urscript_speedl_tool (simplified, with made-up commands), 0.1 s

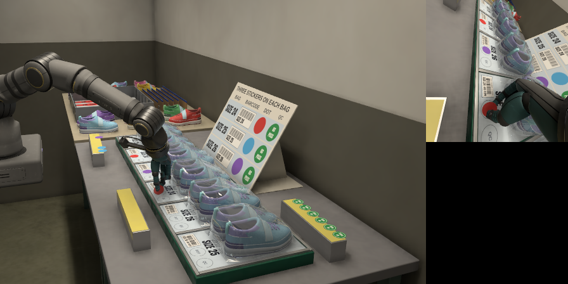R -145 484 1110, -7 98 -19, 37 20 91, 3, tips 13 28 104, 13 51 105, 5 37 62. Base. Camera 505, 0 30 95, 100 -1 0

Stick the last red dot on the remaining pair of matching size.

speedl(in_tool([-0.003, 0.002, 0.007, -0.62, -0.02, 0.05]), a=5)
rq_move(246)
set_thumb([0.000, 0.000, 0.000])
set_index([0.000, 0.000, 0.000])
set_middle([0.000, 0.000, 0.000])
set_base([0.000, 0.000, 0.00])
